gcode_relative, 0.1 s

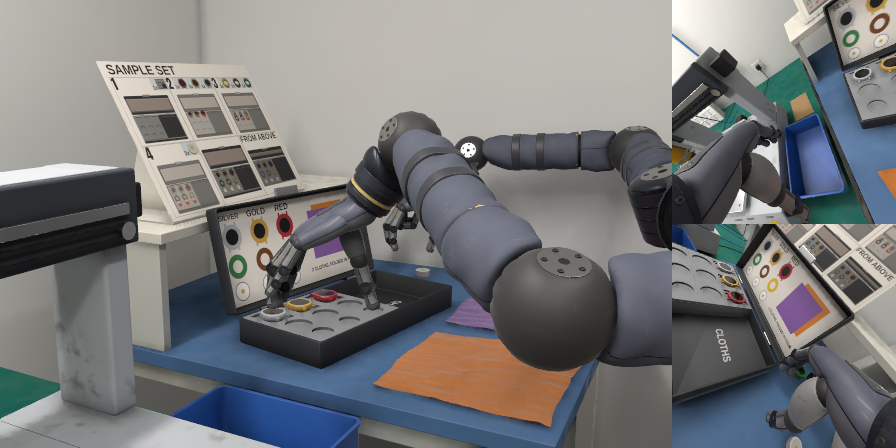R 383 -662 96, 7 0 -100, 100 -2 7, 58, tips 14 10 124, 24 83 125, 6 83 126, -10 40 66, -21 39 60. L 572 -88 166, 0 0 -100, -97 26 0, 96, tips 15 12 123, 21 -106 124, 4 -106 125, -13 -107 122, -28 -104 102. Base. Camera 584 754 432, -3 -98 -20, -100 3 0

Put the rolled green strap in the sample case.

T1 G91 G1 X10.9 Y-17.5 Z-4.2 A-0.1 B0.0 C-2.0 S58.0
